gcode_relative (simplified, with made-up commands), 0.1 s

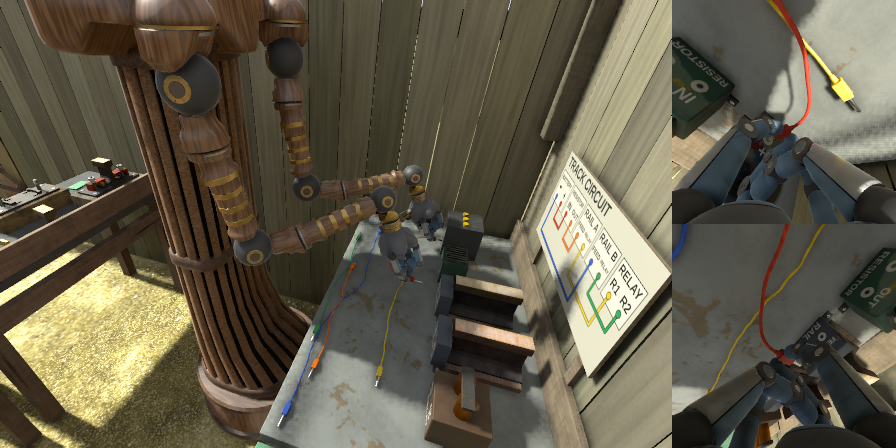R 610 6 115, 42 -8 -91, 89 -17 42, 0, tips 0 35 115, 14 0 179, 0 -8 139, -15 0 179. L 675 346 64, 42 -1 -91, -91 1 -42, 0, tips 0 -35 115, 15 0 179, 0 8 139, -14 0 179. Base. Camera 593 -861 860, -22 80 -55, 96 29 4

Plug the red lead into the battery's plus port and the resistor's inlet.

T2 G91 G1 X0.5 Y0.6 Z0.3
